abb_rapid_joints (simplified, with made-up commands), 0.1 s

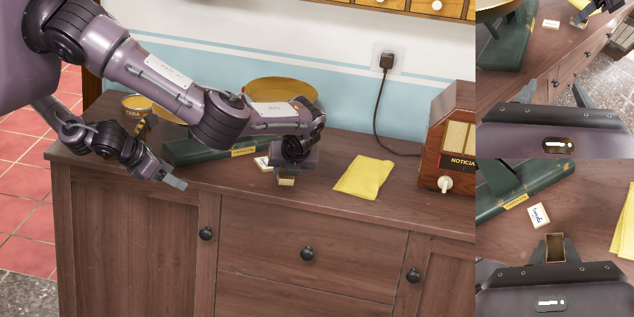R joints 30 61 -41 66 -48 9 43, 568 -421 39, 48 39 -79, 58 -81 -4, 37. L joints 37 -2 -107 83 33 -63 53, 372 -230 38, 68 -38 -63, -49 -87 0, 73. Torso joints 784. Camera -918 -1198 1010, 74 46 -49, 55 -83 6
T_ROB_R: MoveAbsJ [30.0,61.0,-41.0,66.4,-48.3,9.5,43.2], v10, fine, tool0;
T_ROB_R: g_MoveTo 37.3;
T_ROB_L: MoveAbsJ [37.3,-2.3,-106.5,83.4,33.0,-62.5,53.0], v10, fine, tool0;
T_ROB_L: g_MoveTo 72.6;
Set_torso [784.3];

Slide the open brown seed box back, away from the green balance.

T_ROB_R: MoveAbsJ [31.0,59.8,-40.7,62.4,-46.2,8.0,43.0], v300, fine, tool0;
T_ROB_R: g_MoveTo 35.1;
